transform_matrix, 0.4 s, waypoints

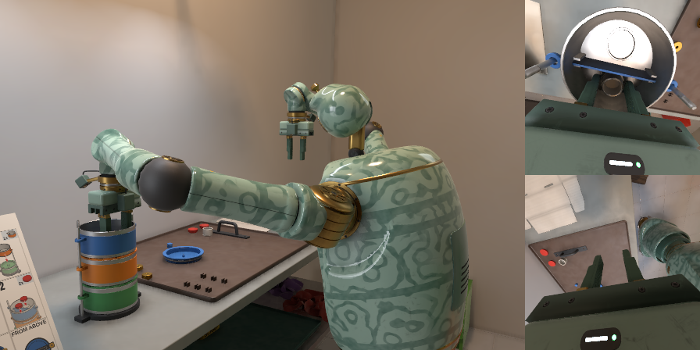R 464 -354 308, -1 0 -100, -100 -1 1, 36. L 558 364 166, 0 0 -100, 1 -100 0, 44. Base. Camera -223 1046 462, 50 -85 -14, -86 -51 1
right matrix: 0.005 -1.000 -0.007 0.464 -1.000 -0.005 -0.002 -0.354 0.002 0.007 -1.000 0.308; gripper: 0.036
left matrix: 1.000 0.005 0.000 0.558 0.005 -1.000 -0.002 0.364 0.000 0.002 -1.000 0.166; gripper: 0.044
base: 0.000 0.000 0.000

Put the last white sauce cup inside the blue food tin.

right matrix: 0.005 -1.000 -0.007 0.464 -1.000 -0.005 -0.002 -0.355 0.002 0.007 -1.000 0.308
left matrix: 1.000 0.005 0.001 0.558 0.005 -1.000 -0.001 0.365 0.001 0.001 -1.000 0.202
